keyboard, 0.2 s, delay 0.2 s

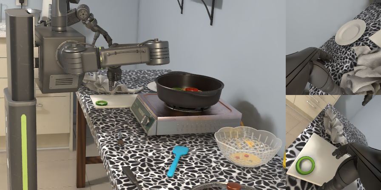R -118 579 2034, 0 100 -1, -2 1 100, 76, tips 13 -5 104, 20 84 105, 5 84 105, -8 34 55, -18 32 50. L -194 457 2362, 0 100 0, -93 0 -37, 81, tips 13 10 103, 18 -89 104, 3 -90 105, -11 -90 102, -24 -88 86. Base. Camera 682, 1 29 96, 100 -5 0

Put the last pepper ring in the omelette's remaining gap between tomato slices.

R> a4 f18 w2 q1
